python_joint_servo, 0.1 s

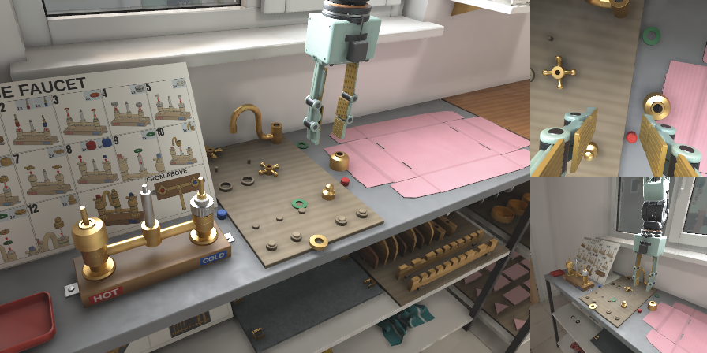R joints -8 47 114 3 19 5, 721 100 905, -1 1 -100, 0 -100 -1, 58. Torso joints 231. Camera 109 617 1303, 71 -42 -56, -48 -87 5
arm.servo_j([-0.136, 0.813, 1.996, 0.046, 0.337, 0.091])
arm.gripper.move(0.058)
torso.move(0.231)

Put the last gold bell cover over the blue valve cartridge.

arm.servo_j([-0.081, 0.846, 1.989, -0.001, 0.305, 0.081])
